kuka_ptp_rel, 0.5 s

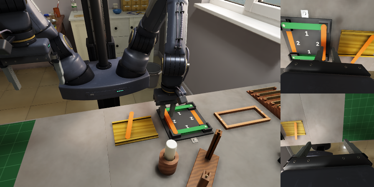R joints -3 10 14 98 -22 79 23, 401 -194 265, 0 0 -100, 0 -100 0, 110. L joints -7 29 -8 112 -25 41 16, 421 215 59, 0 0 -100, -5 -100 0, 26. Torso joints 482. Base. Camera 874 -10 547, -77 19 -61, 24 97 1

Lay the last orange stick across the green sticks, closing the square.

L: PTP_REL {A1 -12.07, A2 5.43, A3 4.20, A4 0.80, A5 -1.69, A6 -0.40, A7 7.09}
